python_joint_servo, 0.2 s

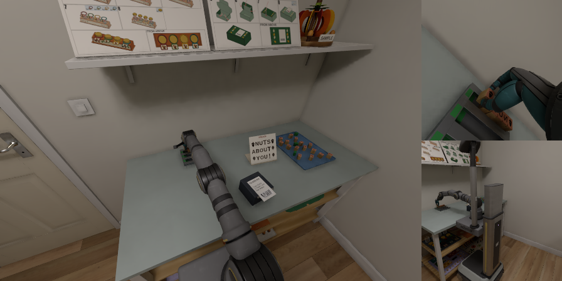R joints -4 72 -8 31 6 32 2, 759 25 56, 14 -1 -99, 99 -2 14, 11, tips 13 22 104, 13 54 105, 6 38 53. Torso joints 472. Base. Camera 21 128 677, 74 -28 -62, -36 -93 0
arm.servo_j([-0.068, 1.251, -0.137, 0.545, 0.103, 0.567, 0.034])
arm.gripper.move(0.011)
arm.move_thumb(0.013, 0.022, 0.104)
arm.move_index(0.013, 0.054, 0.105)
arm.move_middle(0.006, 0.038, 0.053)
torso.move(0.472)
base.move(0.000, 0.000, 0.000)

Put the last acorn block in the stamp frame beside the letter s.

arm.servo_j([-0.068, 1.264, -0.137, 0.553, 0.102, 0.545, 0.035])
arm.gripper.move(0.000)
arm.move_thumb(0.014, 0.031, 0.102)
arm.move_index(0.015, 0.046, 0.103)
